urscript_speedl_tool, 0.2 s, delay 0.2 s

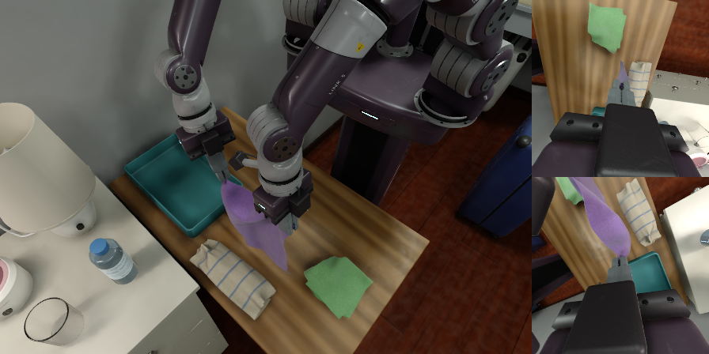R -101 525 405, 21 96 -20, -86 9 -50, 2. L 32 534 287, 12 99 -10, -70 1 -71, 5. Base. Camera 790, -2 80 60, 100 2 0

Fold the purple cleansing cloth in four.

speedl(in_tool([-0.001, 0.003, -0.001, 0.00, 0.04, -0.37]), a=5) # right
rq_move(250) # right
speedl(in_tool([0.002, 0.000, 0.005, 0.00, 0.16, -0.02]), a=5) # left
rq_move(247) # left
set_base([0.000, 0.000, 0.00])
